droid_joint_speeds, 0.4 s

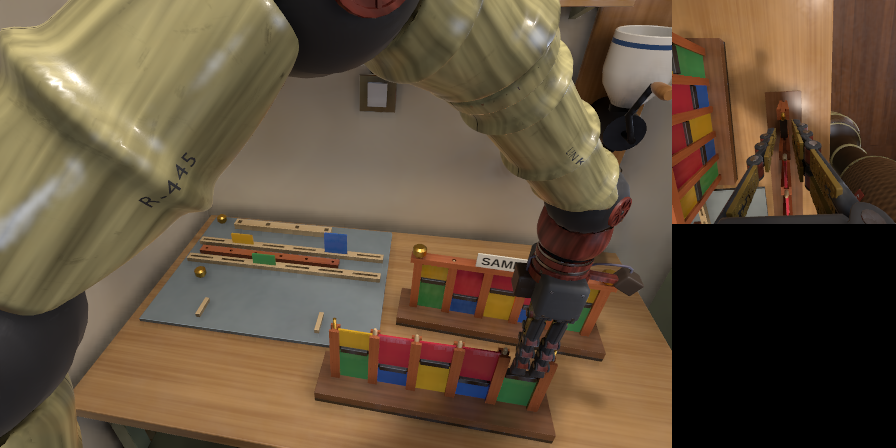R joints 17 16 30 85 0 48 -136, 600 -175 969, 1 -1 -100, -87 -49 0, 25. Torso joints 217. Base. Camera 119 -228 1490, 61 55 -57, 66 -75 -2

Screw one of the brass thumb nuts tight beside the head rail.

[-0.12, -0.20, -0.16, 0.00, 0.00, 0.36, 0.12, 0.85, 0.000, 0.000, 0.000, 0.000]
